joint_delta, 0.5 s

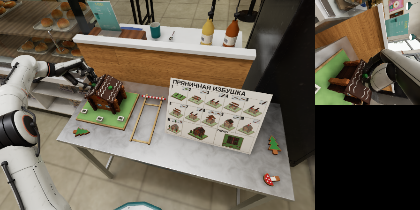R joints -25 46 60 -79 85 22, 778 121 176, -15 -58 -80, 96 -29 3, 18, tips 21 47 176, 34 87 178, 8 86 177, -14 61 80, -31 60 72. Torso joints 528. Base. Camera 95 -279 837, 60 5 -80, -3 -100 -9

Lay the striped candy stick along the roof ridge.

R491514439494544450504t500498501i500502500m500501500r500497510l501497508 B500500500
